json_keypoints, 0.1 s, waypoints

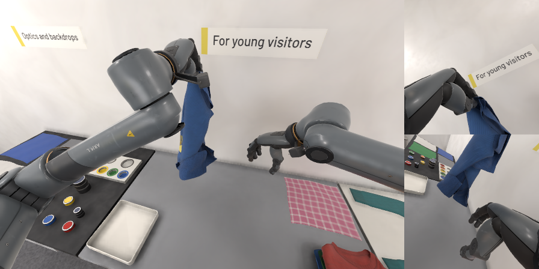R 511 -193 1093, -1 0 -100, 81 58 0, 57, tips 16 10 123, 27 84 125, 6 84 125, -16 84 121. L 591 14 1355, 71 -32 -63, -66 1 -75, 0, tips 14 -39 123, 24 -51 125, 6 -53 125, -13 -48 121. Base. Head 0 35. Camera 138 0 1466, 82 0 -58, 0 -100 0
{"right": {"points": [511.4, -192.7, 1213.2, 479.3, -214.9, 1093.4, 541.8, -170.1, 1093.0], "thumb": [16.5, 10.2, 123.5], "index": [26.9, 83.6, 124.8], "middle": [5.6, 83.6, 124.9], "ring": [-15.9, 83.8, 120.7]}, "left": {"points": [506.2, 52.8, 1429.8, 584.8, 14.6, 1347.0, 598.0, 14.3, 1362.0], "thumb": [14.3, -38.6, 123.4], "index": [23.8, -51.0, 125.1], "middle": [5.6, -53.1, 124.6], "ring": [-12.6, -47.9, 121.2]}, "base": [0.0, 0.0, 0.000], "head": [0.001, 0.612]}

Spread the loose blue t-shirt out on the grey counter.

{"right": {"points": [511.4, -192.8, 1213.3, 479.2, -215.4, 1093.4, 541.7, -169.5, 1093.1], "thumb": [16.4, 10.0, 123.5], "index": [27.0, 83.4, 124.8], "middle": [5.6, 83.4, 124.8], "ring": [-16.0, 83.6, 120.7]}, "left": {"points": [506.6, 52.8, 1430.5, 585.0, 14.6, 1347.5, 598.2, 14.3, 1362.5], "thumb": [22.2, -73.9, 105.1], "index": [21.9, -28.4, 114.4], "middle": [5.6, -42.5, 119.5], "ring": [-13.1, -48.4, 121.1]}, "base": [-12.2, 0.1, -0.028], "head": [0.001, 0.628]}
